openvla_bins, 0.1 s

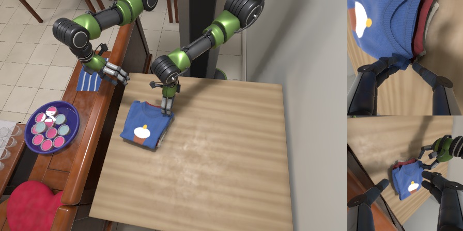R -221 -140 737, 61 47 64, 72 1 -70, 69, tips 0 -44 145, 12 42 146, -12 42 146. L -21 -29 811, -6 75 66, 29 -62 73, 30, tips 0 24 145, 12 -23 146, -12 -23 146. Camera 1559, -9 -38 -92

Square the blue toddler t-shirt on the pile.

128 128 128 128 128 128 140 128 128 128 128 128 128 128 128 128 128 129 129 136 131 127 60 128 128 128 128 128 128 128 128 128
